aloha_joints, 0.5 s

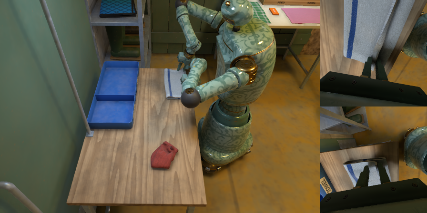R joints 123 26 -123 141 -139 83 2, 382 -118 835, 31 -3 -95, -95 -6 -30, 26. L joints 96 32 -98 141 102 -121 63, 374 119 836, 30 7 -95, -95 -3 -31, 13. Torso joints 217. Base. Camera 525 1145 1796, 0 -69 -72, -100 0 1
[1.675, 0.565, -1.707, 2.468, 1.787, -2.104, 1.096, 0.11, 2.149, 0.449, -2.152, 2.462, -2.425, 1.456, 0.035, 0.24, 0.217, 0.000, 0.000, 0.000]

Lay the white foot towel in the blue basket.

[1.746, 0.590, -1.588, 2.395, 2.119, -2.026, 0.961, 0.66, 2.196, 0.523, -2.035, 2.385, -1.996, 1.438, -0.239, 0.60, 0.213, 0.000, 0.000, 0.000]
